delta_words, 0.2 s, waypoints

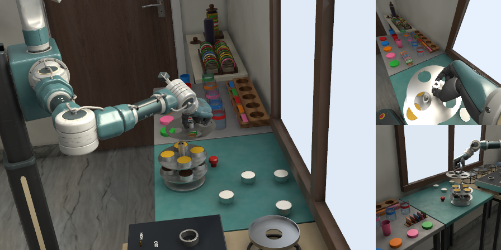R -52 722 1426, -28 88 38, 79 -1 61, 9, tips 15 29 124, 17 60 125, 7 45 63, -11 42 56, -22 42 51. Base. Camera 1745, -4 46 89, 100 9 0

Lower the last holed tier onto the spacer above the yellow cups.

R left 1 down 8 near 3 tipaway 0 close 9t503517495i502483494m500500500r500500500l500500500 B500500500
